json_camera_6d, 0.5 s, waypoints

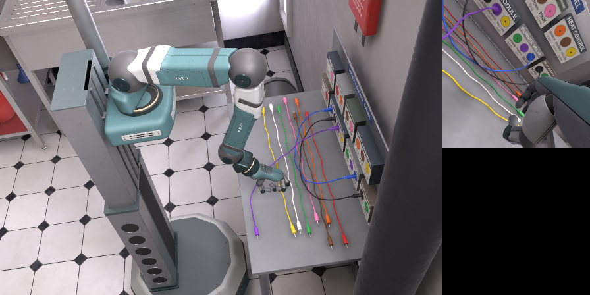R 180 152 1508, 19 77 61, 98 -10 -19, 9, tips 18 30 106, 18 64 108, 7 43 74. Camera 1359, -13 -63 -76
{"arm": {"position": [0.180, 0.152, 1.508], "rotation": [0.084, -0.633, 0.770, 0.977, -0.098, -0.187], "gripper": 0.009, "thumb": [0.018, 0.030, 0.106], "index": [0.018, 0.064, 0.108], "middle": [0.007, 0.043, 0.074]}}

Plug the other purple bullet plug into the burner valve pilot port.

{"arm": {"position": [0.111, 0.245, 1.480], "rotation": [0.028, -0.362, 0.932, 0.991, -0.115, -0.075], "gripper": 0.009, "thumb": [0.017, 0.029, 0.107], "index": [0.017, 0.064, 0.108], "middle": [0.007, 0.043, 0.074]}}
